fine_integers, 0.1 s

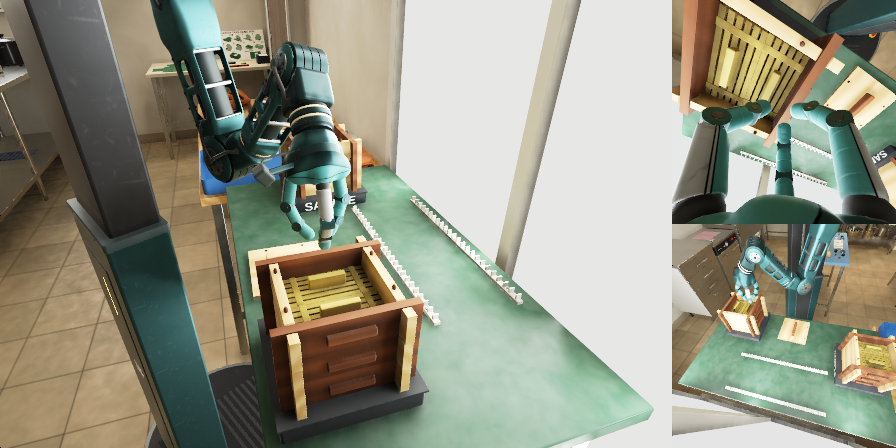R 79 -357 236, -2 -5 -100, 48 88 -6, 25, tips 0 -27 152, 16 9 152, -16 9 152. Base. Camera -263 -769 562, 58 64 -50, 73 -68 -2
7859,-35668,23615,-7706,-30323,854,2533,0,-2690,15230,1561,901,15194,-1556,899,15206,0,0,0

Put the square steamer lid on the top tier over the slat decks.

10554,-29938,22188,-8070,-30150,393,2483,0,-2612,15204,1578,926,15125,-1522,936,15210,-19,7,0
